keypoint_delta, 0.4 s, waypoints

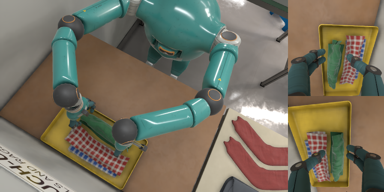R -197 750 159, -2 100 -4, 51 4 86, 53, tips 0 -36 145, 12 35 147, -12 35 146. L -25 748 55, -2 100 -5, -51 -6 -86, 53, tips 0 36 145, 12 -35 146, -12 -34 147. Base. Camera 1669, 6 95 32, 100 -7 0

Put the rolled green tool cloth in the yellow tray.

R517471531487494480499503500t500494500i500506500m500506500 L534471521487493480498503500t500506500i500494500m500494500 B500500500
